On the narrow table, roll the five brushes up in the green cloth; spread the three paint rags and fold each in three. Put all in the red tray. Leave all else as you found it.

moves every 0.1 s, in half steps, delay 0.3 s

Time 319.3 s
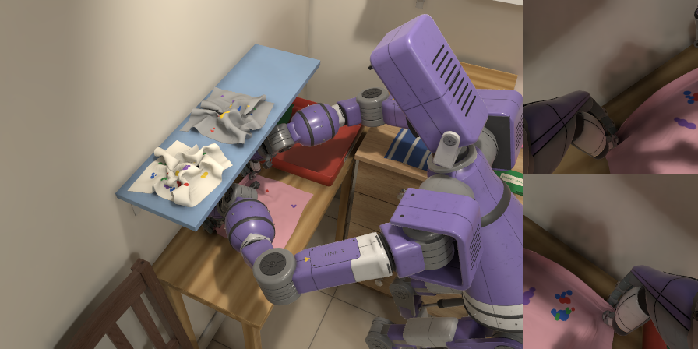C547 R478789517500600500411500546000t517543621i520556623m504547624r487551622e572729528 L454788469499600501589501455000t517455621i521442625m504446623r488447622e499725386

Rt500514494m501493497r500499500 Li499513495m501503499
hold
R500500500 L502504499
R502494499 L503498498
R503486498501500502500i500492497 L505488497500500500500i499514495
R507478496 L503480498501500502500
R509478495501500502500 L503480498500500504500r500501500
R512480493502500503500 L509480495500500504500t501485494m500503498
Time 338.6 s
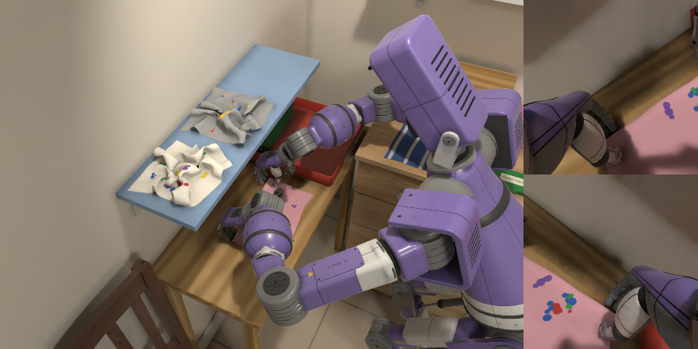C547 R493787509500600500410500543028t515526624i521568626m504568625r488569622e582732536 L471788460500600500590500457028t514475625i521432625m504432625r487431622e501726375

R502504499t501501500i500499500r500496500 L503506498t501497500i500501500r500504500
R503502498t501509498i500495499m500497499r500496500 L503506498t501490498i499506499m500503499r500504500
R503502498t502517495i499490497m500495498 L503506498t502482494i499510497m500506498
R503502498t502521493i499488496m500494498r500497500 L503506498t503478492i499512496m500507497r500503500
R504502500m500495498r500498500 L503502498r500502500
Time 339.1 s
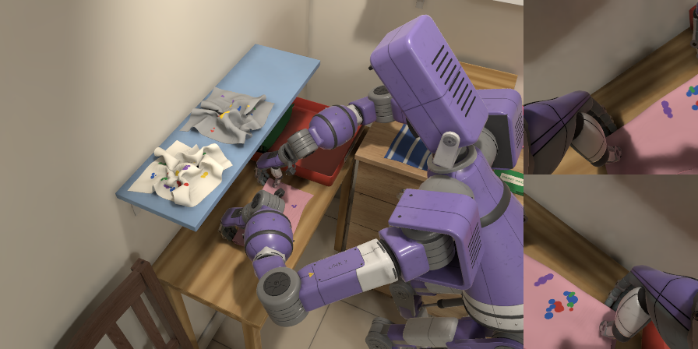C547 R494788509500600500409500542023t515528624i521565626m504566625r488565622e582732535 L471788460500600500590500457023t514472624i521434625m504434625r487435622e501726375

R504500500t501508497i500494498m500496499r500498500 L503500498t501492497m501503499r500502500
R503500498t501508497i500493498r500498500 L503500498
R503500498t501509497i500492498m500498500r500498500 L503500498t501492497i500507498m500503500r500502500
R503500498m500498500r500498500 L505502497i500508498
R503500498t501510496i499491497m500497500r500497500e499494503 Lt501491497m500503500r500502500
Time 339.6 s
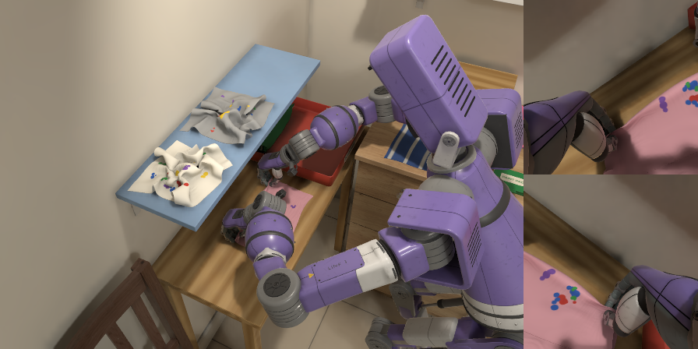C547 R495789509500600500410500543000t516543620i521557623m504559623r488559622e583733536 L472788460500600500590500457000t516456620i520442623m504440623r487440622e502726374

R503500498i499490497 L503502498i500509497m500504499r500502500
Rt501511496m501497500 L502502499t501490496
Ri500489497r500499500 Lt501490496i500510497
Rt501512495i500489496m500497499r500498500 Lr500501500
Rt501513495i499488496m500496499
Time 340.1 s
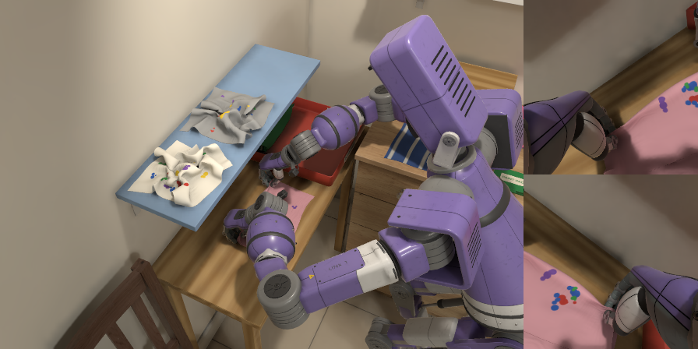C547 R496788508500600500409500543000t516544621i520557624m504556623r488556622e583732536 L473788459500600500590500457000t516455620i521442624m504442624r487443622e502726374

Rr500498500 Lt501489496i499511497m501504499r500501500
Rt501514495
Ri500487495m500496498r500499500 Lt501488495i499511496r500501500
Rt501515494r500499500 Lt501487495i499512496m500505498r500502500
R500496500502500503500r500499500 L500496500501500502500
R502488499504500507500 L502488499501500506500
R503480498504500507500r500499500 L502482499502500508500t501486494m500506498r500501500
R503476498502500508500 L502478499505500509500i500513495
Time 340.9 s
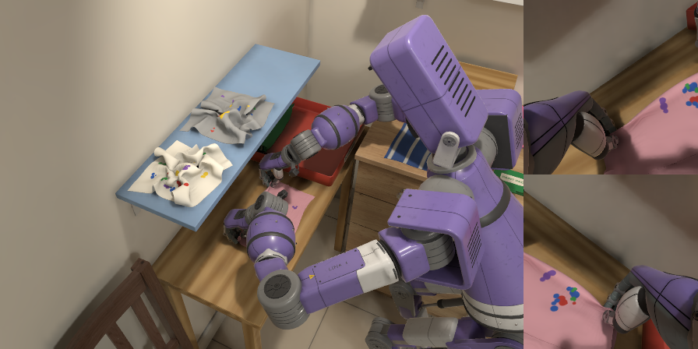C547 R496788508500600500409500543000t517544622i521557625m504555624r488552622e583732536 L473788459500600500590500457000t517456621i521442625m504443624r488446622e502726374

R507476496505500511500 L505476497506500510500
R513476494507500515500 L511476495507500515500i499513495r500501500
R516474492508500516500 L516474492508500516500
R518474491508500516500 L518472491508500516500
R522476489509500518500 L522474489508500516500
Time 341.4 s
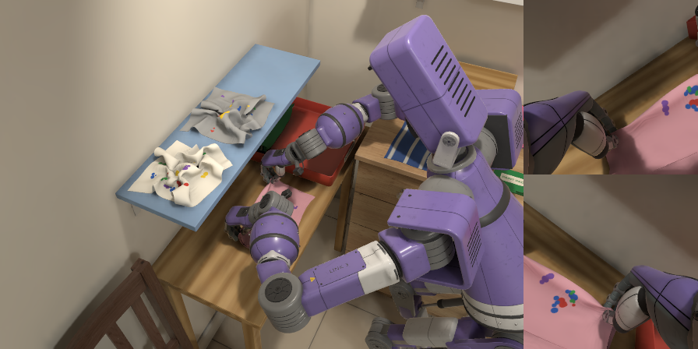C547 R496783507492600503410492542000t517544622i522557625m504555624r488551622e585732538 L474783459492600504590509458000t517456622i522442625m504444625r488447622e503726371

R525478487509500518500e520502509 L525478487507500519500e507498481
R528480485510500520500e519502507 L528482485508500521500e507500481
R528482485510500520500 L529482487510500520500
R531492486509500518500 L530492484509500518500
R531502486508500516500 L530502484508500516500t501486494
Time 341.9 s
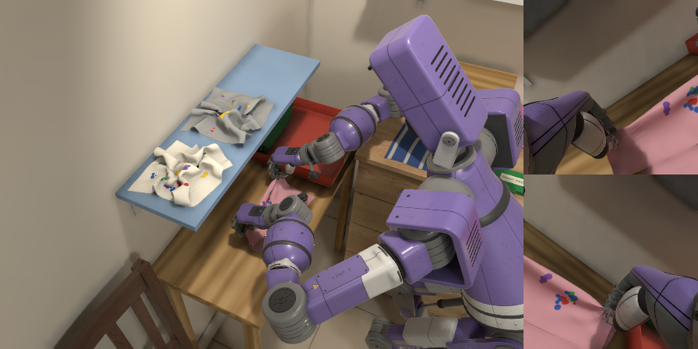C547 R501776505476596511413473541000t517544622i522557625m504555624r488551622e591733541 L479776456476596511587527459000t516456622i521442625m504445625r488448622e505726365

R530506484508500516500 L531508486508500516500
R530508484508502516500 L531508486508500516500
R520506490505500511500 L520506490505500511500
R507504496 L507502496
hold
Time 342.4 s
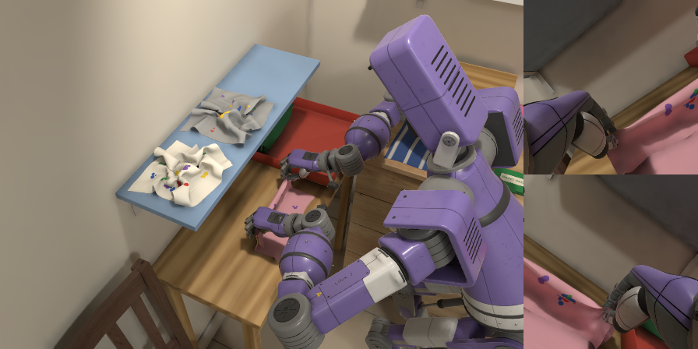C547 R509774501459589519419455538000t517544622i522557625m504555624r488551622e597737542 L486774452459589519581545462000t516455622i521442625m504444625r488448622e508729361

hold
hold
hold
R510502496501500502500 L509502495502500503500
R522502494503500505500e508502502 L518504487503500505500
R525504492504500507500 L523504484503500505500t501486494
